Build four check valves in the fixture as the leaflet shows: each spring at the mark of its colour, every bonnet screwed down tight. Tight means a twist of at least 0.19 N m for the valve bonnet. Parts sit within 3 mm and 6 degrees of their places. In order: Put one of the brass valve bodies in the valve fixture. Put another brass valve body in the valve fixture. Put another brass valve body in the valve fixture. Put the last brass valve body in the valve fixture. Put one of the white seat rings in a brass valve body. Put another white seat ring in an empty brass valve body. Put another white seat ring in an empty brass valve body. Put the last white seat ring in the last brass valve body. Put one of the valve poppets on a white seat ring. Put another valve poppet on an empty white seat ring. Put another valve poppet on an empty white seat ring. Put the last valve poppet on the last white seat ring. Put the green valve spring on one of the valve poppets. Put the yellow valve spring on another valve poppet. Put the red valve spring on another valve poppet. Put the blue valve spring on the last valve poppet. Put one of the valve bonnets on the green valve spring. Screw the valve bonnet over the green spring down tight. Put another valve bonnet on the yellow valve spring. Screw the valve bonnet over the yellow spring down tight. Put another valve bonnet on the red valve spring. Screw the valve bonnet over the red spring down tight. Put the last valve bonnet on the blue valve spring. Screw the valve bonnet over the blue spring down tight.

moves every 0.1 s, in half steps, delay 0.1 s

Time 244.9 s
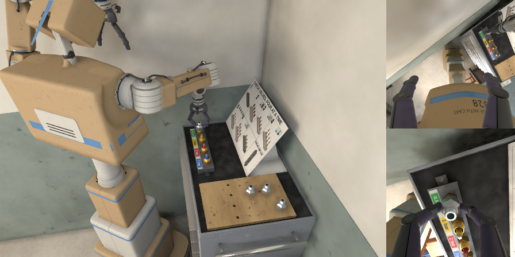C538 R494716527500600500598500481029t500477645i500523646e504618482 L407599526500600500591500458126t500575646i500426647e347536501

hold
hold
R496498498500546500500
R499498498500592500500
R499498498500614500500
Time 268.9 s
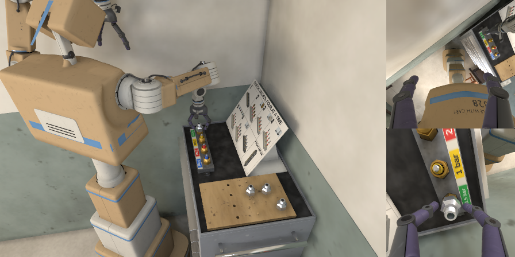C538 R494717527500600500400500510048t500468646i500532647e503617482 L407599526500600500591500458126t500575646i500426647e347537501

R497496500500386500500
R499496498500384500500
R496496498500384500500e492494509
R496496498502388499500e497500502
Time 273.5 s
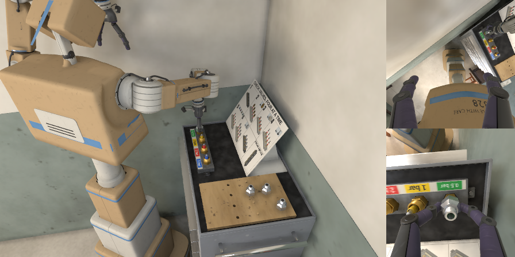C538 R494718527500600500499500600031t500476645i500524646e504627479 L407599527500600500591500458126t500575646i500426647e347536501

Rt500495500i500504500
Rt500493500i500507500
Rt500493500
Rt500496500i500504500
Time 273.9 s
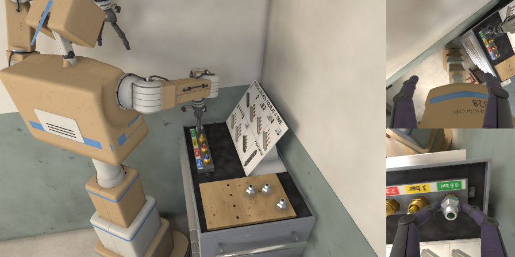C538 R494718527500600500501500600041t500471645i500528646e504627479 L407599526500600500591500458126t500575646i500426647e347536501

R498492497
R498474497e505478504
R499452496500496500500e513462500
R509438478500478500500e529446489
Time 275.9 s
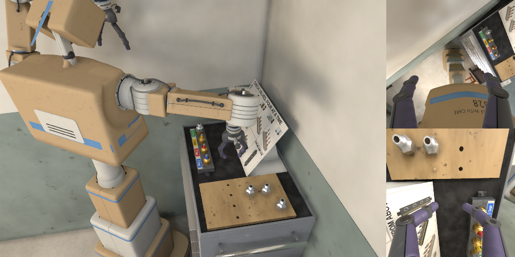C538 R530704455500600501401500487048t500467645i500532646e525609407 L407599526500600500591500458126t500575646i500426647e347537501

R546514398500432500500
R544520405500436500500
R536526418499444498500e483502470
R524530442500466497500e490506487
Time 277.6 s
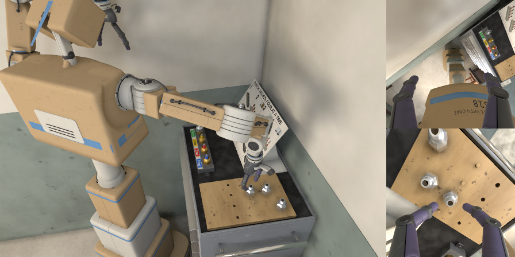C538 R545714426500600500427500432048t500467645i500532646e519608393 L407599526500600500591500458126t500575646i500426647e347537501

hold
hold
R497520500
R497542500
R499544498
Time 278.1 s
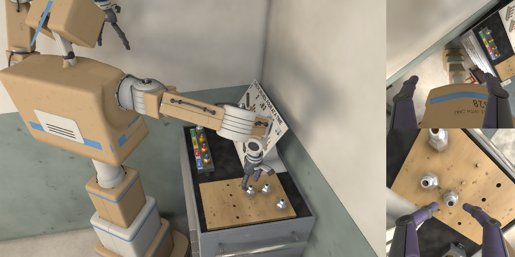C538 R545716426500600500427500432048t500467645i500532646e520609394 L407599526500600500591500458126t500575646i500426647e347537501

R499534498
R496520498
R496508498
R496500498
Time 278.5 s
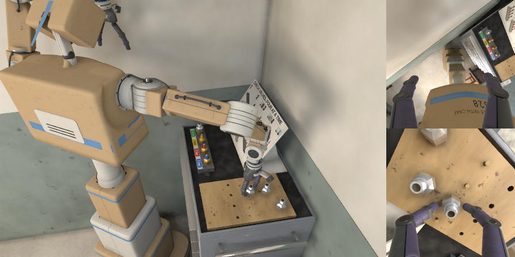C538 R545724426500600500427500432048t500467645i500532646e522610399 L407599527500600500591500458126t500575646i500426647e347537501

hold
hold
Rt500505501i500494500
Rt500511501i500488500
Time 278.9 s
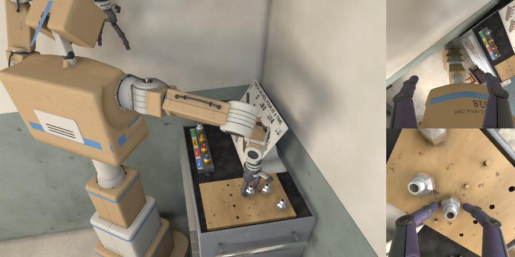C538 R545724426500600500427500432048t500467645i500532646e522610399 L407599526500600500591500458126t500575646i500426647e347537501

Rt500511500
Rt500504499i500494499
Rt500512495i500481493
Rt500522491i500467485
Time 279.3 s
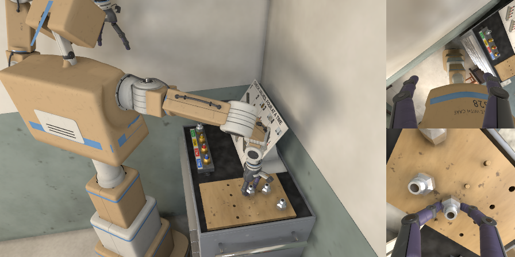C538 R545724426500600500427500432033t500475646i500524647e522610399 L407599526500600500591500458126t500575646i500426647e347537501

Rt500528487i500461479
R497494500i500461479
R497490500t500529487i500460478
R496482498
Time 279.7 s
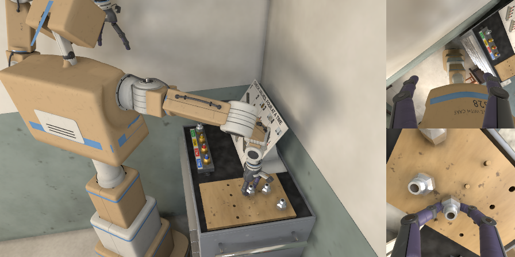C538 R545724426500600500427500432029t500477645i500523646e522610399 L407599526500600500591500458126t500575646i500426647e347537501

R496472498i500459478
R496460498
R497454500
R497466500
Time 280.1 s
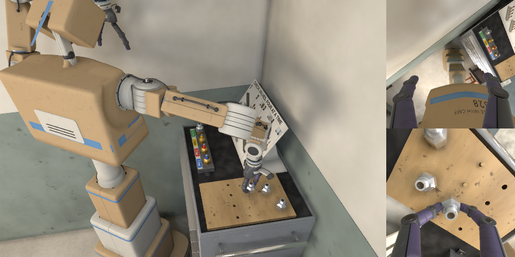C538 R545718426500600500427500432029t500477645i500523646e521609396 L407599526500600500591500458126t500575646i500426647e347537501

hold
hold
hold
R492478509500484500500
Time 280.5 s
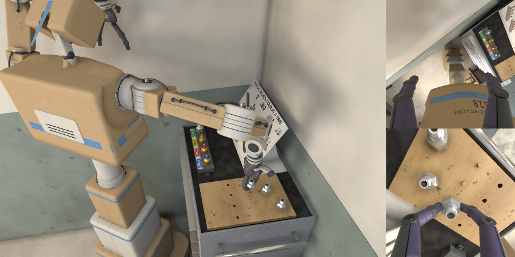C538 R545716426500600500427500432029t500477645i500523646e520608394 L407599526500600500591500458126t500575646i500426647e347537501

R482462523500466500500
R467456549500446500500
R454462572500432500500
R446470588500420500500
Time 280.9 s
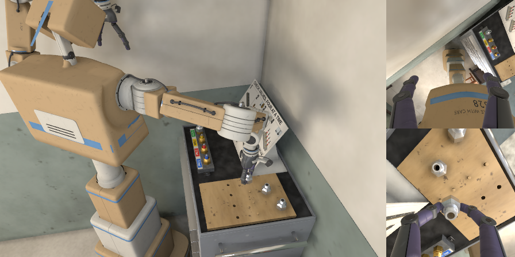C538 R541709433500600500449500414029t500477645i500522646e520608393 L407599526500600500591500458126t500575646i500426647e347537501

R445478593498418501500
R443482595498418501500
R442486596500418500500
R442488593501418502500
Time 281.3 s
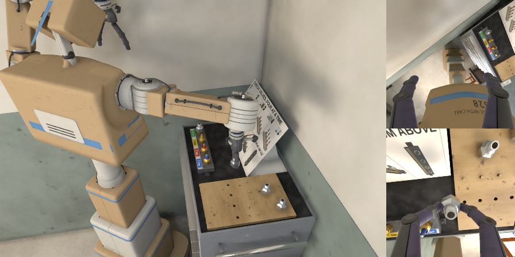C538 R529706452500600500506500400029t500477645i500522646e525609405 L407599527500600500591500458126t500575646i500426647e347537501

R439490593501418502500
R439492595501418502500e514502602
R442494593500420500500
R444494596502418499500
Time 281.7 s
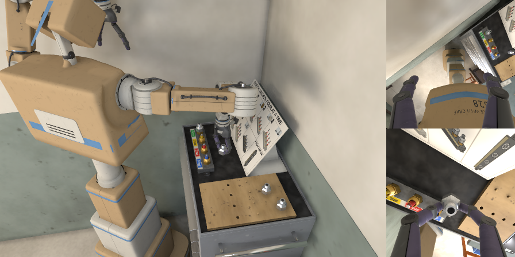C538 R518705472500600500561500420029t500477645i500522646e528611424 L407599526500600500591500458126t500575646i500426647e347537501

R442496593501418502500
R440498594501416502500
R444498592500420500500
R446500588502424499500
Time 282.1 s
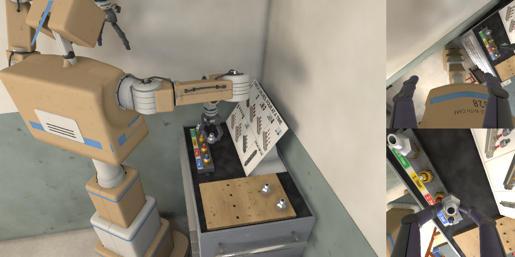C538 R506705492499600499595500468029t500477645i500522646e526611446 L407599527500600500591500458126t500575646i500426647e347537501

R451502579503436500500
R463506557503462500500t500527488i500460478
R473508537
R486510518
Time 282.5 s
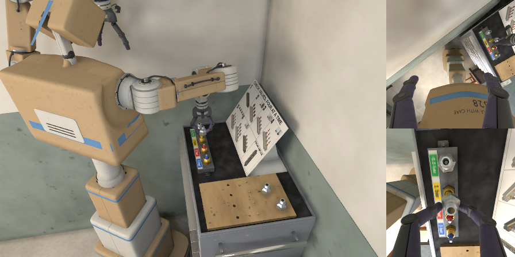C538 R497707506500600500600500505029t500477645i500522646e519613463 L407599527500600500591500458126t500575646i500426647e347537501

R494508505
hold
hold
hold
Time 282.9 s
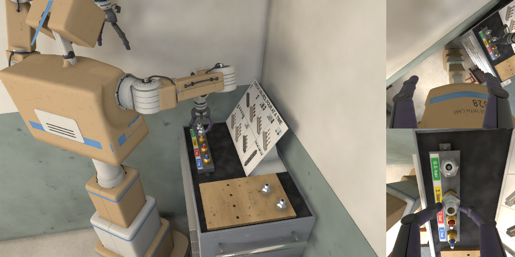C538 R497709508500600500600500505029t500477645i500522646e518614466 L407599526500600500591500458126t500575646i500426647e347537501

hold
hold
R498496497
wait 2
R496496498
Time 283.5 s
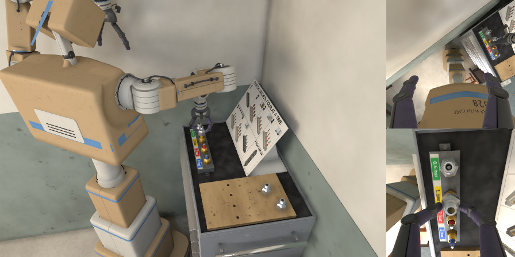C538 R497708508500600500600500505029t500477645i500522646e518614466 L407599526500600500591500458126t500575646i500426647e347537501

hold
R496498498
R495512494506500498500
R494526489512500496500
R497524490
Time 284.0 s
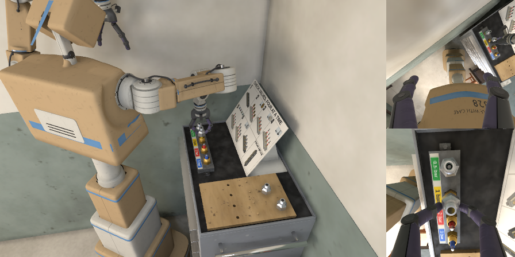C538 R496710508500600502600500505029t500477645i500522646e518615465 L407599527500600500591500458126t500575646i500426647e347537501

R498514494504500499500
R497508500
R496506501
hold
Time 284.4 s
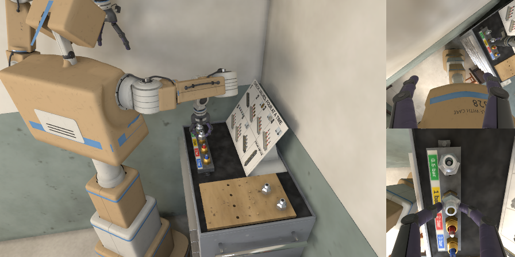C538 R496714507501600506600499505029t500477645i500522646e519618463 L407599526500600500591500458126t500575646i500426647e347537501

hold
Ri500459477
hold
Rt500521492i500467485
R496498498t500507498i500488497
Rt500499500i500501500
Rt500497500i500503500
Rt500495500i500504500
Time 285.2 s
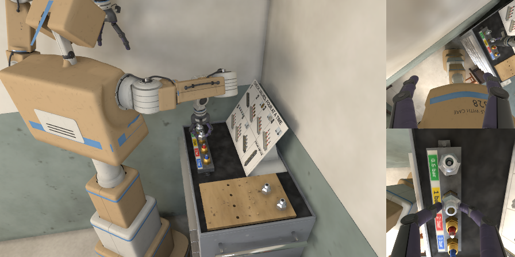C538 R496715507501600506600499505032t500476645i500524646e519618463 L407599526500600500591500458126t500575646i500426647e347537501

Rt500492500i500507500
Ri500508500
Rt500496501i500505501
hold
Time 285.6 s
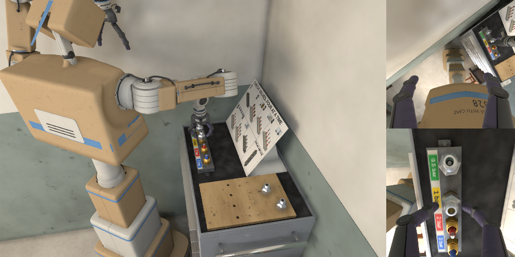C538 R496715507501600506600499505047t500468645i500531646e519618463 L407599527500600500591500458126t500575646i500426647e347537501

hold
Ri500499500
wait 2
R498500504493500500500
R497502510487500502500t500506500i500493500
Rt500512500i500487500
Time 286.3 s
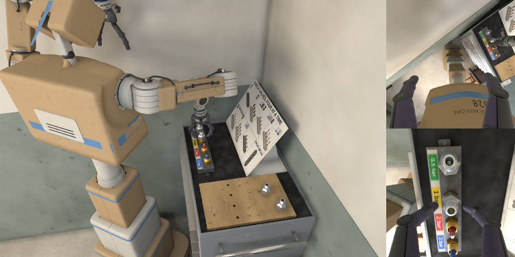C538 R496715507501600504600499505048t500467646i500532647e518618464 L407599526500600500591500458126t500575646i500426647e347537501

R497498502t500506500i500494500
Rt500509498i500487497
R496498498500502500500t500517494i500474490
R496498498500506500500t500525489i500464482
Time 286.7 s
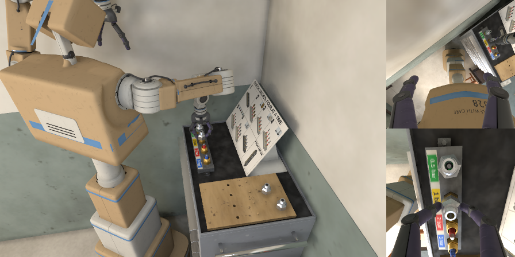C538 R496716508500600500600500505033t500475646i500525647e516618467 L407599527500600500591500458126t500575646i500426647e347537501

R497498500500516500500t500525489i500464482
R497498500500552500500t500525489i500463482
R497496500500592500500i500463482
R496496498500612500500t500525489i500462481e499510498
